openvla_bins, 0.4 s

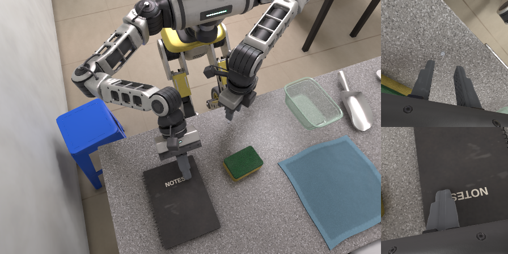R -11 127 690, 24 90 37, -94 31 -16, 0. L 126 -45 748, 2 49 87, 64 -67 37, 30. Camera 691, -2 -49 -87

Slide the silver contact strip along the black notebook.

123 116 134 128 128 128 0 128 140 146 128 128 128 70
